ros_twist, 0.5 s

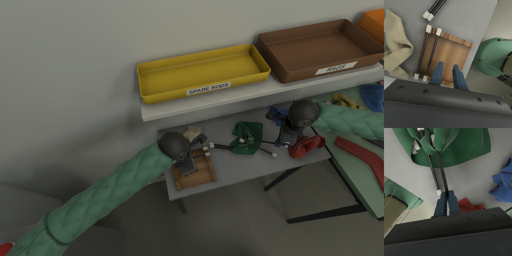R 679 -198 63, 0 0 -100, 83 -55 0, 7. L 658 175 87, 5 -25 -97, -99 -14 -1, 24. Base. Camera 417 211 748, 52 -9 -85, -21 -98 -3

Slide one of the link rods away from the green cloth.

right_twist: {linear: {x: 0.058, y: -0.020, z: -0.006}, angular: {x: 0.01, y: 0.00, z: 0.62}}
right_gripper: {position: 0.007}
left_twist: {linear: {x: 0.033, y: -0.131, z: -0.014}, angular: {x: 0.06, y: -0.05, z: -0.31}}
left_gripper: {position: 0.024}
cmd_vel: {linear: {x: 0.000, y: 0.000}, angular: {z: 0.000}}
